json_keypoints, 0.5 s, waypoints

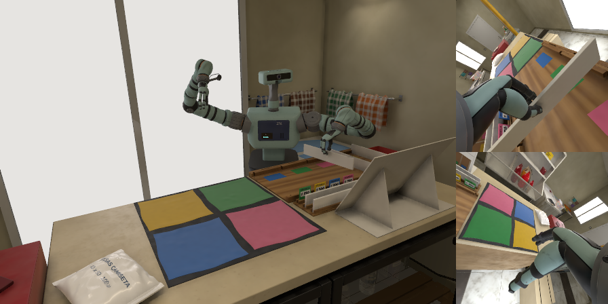R 441 -332 348, 0 0 -100, 100 0 0, 81, tips 13 -10 103, 18 89 104, 3 90 105. L 445 258 106, 0 -1 -100, -60 80 0, 4, tips 13 -30 104, 18 -47 105, 3 -46 105. Base. Camera 1919 14 589, -94 -15 -31, -15 99 -5
{"right": {"points": [441.2, -332.7, 467.8, 391.0, -332.4, 347.7, 491.6, -332.4, 347.8], "thumb": [12.6, -10.4, 103.3], "index": [17.8, 89.0, 104.3], "middle": [3.4, 89.6, 105.3]}, "left": {"points": [445.3, 258.4, 226.0, 438.0, 267.5, 105.9, 452.5, 248.0, 106.0], "thumb": [12.7, -29.9, 104.3], "index": [17.8, -47.3, 105.3], "middle": [2.9, -46.5, 105.1]}, "base": [0.0, 0.0, 0.000]}

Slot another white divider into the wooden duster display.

{"right": {"points": [441.0, -332.3, 467.8, 390.9, -332.2, 347.8, 491.5, -332.2, 347.9]}, "left": {"points": [444.1, 258.5, 195.9, 440.6, 265.9, 75.8, 450.8, 248.7, 76.1], "thumb": [12.2, -35.6, 102.5], "index": [17.3, -45.0, 104.7], "middle": [3.2, -43.2, 103.6]}, "base": [0.1, -0.1, 0.000]}
